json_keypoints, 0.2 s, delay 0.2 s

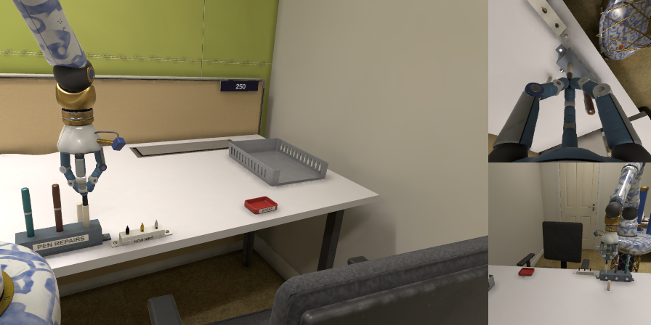R 470 -2 142, 2 -1 -100, -75 66 -2, 3, tips 0 -10 146, 8 5 147, -8 5 146. Base. Camera -268 -325 495, 94 -4 -34, -1 -100 9
{"arm": {"points": [468.3, -1.4, 262.0, 478.8, -9.9, 142.2, 461.7, 5.3, 141.8], "thumb": [0.0, -9.9, 146.4], "index": [7.7, 4.7, 146.8], "middle": [-8.0, 5.0, 146.2]}, "base": [0.0, 0.0, 0.000]}

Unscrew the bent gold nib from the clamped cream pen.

{"arm": {"points": [468.9, -2.4, 263.3, 482.7, -7.7, 143.6, 460.2, 1.8, 143.1], "thumb": [0.0, -11.5, 146.3], "index": [8.8, 4.9, 146.9], "middle": [-9.1, 5.2, 146.3]}, "base": [0.0, 0.1, 0.000]}
